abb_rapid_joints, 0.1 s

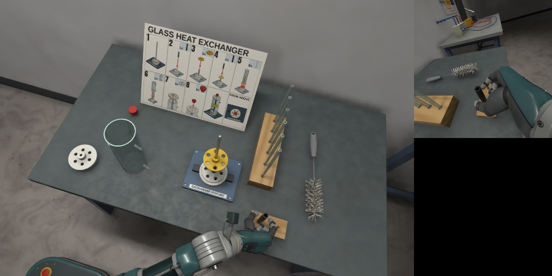R joints 16 22 48 78 -2 -44 69, 501 -686 85, 77 -15 -62, -18 -98 1, 18, tips 15 24 124, 15 70 126, 7 43 74, -10 40 66, -21 39 60. Torso joints 664. Base. Camera 289 -538 918, 45 9 -89, 28 -96 4
MoveAbsJ [16.4,22.1,47.5,78.0,-2.4,-44.3,69.2], vmax, fine, tool0;
g_MoveTo 17.8;
Set_thumb [15.2,23.7,124.5];
Set_index [15.5,69.6,125.8];
Set_middle [6.5,43.5,73.8];
Set_ring [-9.9,40.1,65.9];
Set_little [-20.8,39.1,59.5];
Set_torso [664.2];
Set_base [0.0,0.0,0.0];

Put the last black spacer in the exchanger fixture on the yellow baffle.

MoveAbsJ [16.3,22.1,47.6,78.0,-2.5,-44.3,69.2], vmax, fine, tool0;
g_MoveTo 12.5;
Set_thumb [15.2,28.2,124.5];
Set_index [15.5,64.6,125.8];
Set_middle [6.0,43.5,74.2];
Set_ring [-9.9,40.2,65.9];
Set_little [-21.3,39.4,59.7];
